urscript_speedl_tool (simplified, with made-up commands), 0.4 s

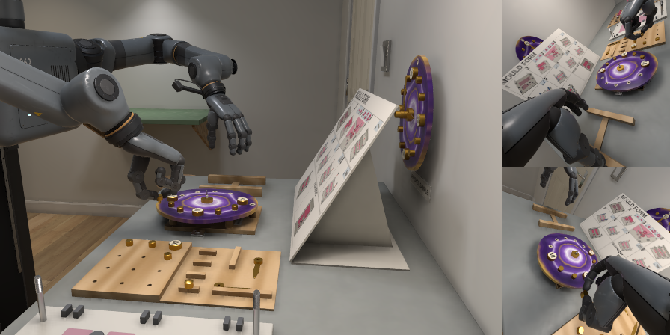R -165 245 721, 0 100 -1, 89 1 46, 0, tips 16 33 107, 25 56 109, 6 45 64, -13 42 56. L -72 212 1061, -1 100 0, -68 0 74, 82, tips 17 3 124, 28 -96 124, 6 -96 125, -17 -96 121. Base. Camera 313, 0 25 97, 100 0 0

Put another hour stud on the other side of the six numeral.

right: speedl(in_tool([0.196, 0.127, -0.020, 0.00, -0.01, 0.26]), a=5)
right: rq_move(255)
right: set_thumb([0.000, 0.000, 0.000])
right: set_index([0.000, 0.000, 0.000])
right: set_middle([0.000, 0.000, 0.000])
right: set_ring([0.000, 0.000, 0.000])
left: speedl(in_tool([0.000, 0.000, 0.000, 0.00, 0.00, 0.00]), a=5)
left: rq_move(37)
left: set_thumb([0.000, 0.000, 0.000])
left: set_index([0.000, 0.000, 0.000])
left: set_middle([0.000, 0.000, 0.000])
left: set_ring([0.000, 0.000, 0.000])
set_base([0.000, 0.000, 0.000])
